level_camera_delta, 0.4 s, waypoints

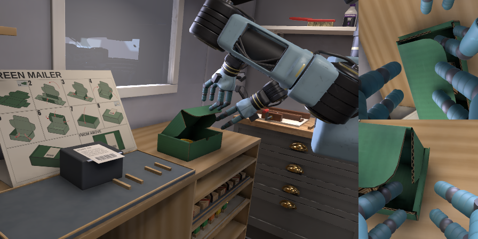R 189 234 1051, -69 64 34, 46 2 89, 34, tips 19 -25 131, 19 25 131, -19 21 131, -19 -22 131. L 132 157 1011, -28 87 41, 49 50 -71, 36, tips 19 26 131, 19 -26 131, -19 -25 131, -19 25 131. Base. Camera 1226, 2 22 97, 100 -8 0

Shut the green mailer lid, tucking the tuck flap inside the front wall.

R513486540450476469501t500499500i500500500m500503499r500497500 L500507500502495502501i500499500m500500500r500502500 B500500500
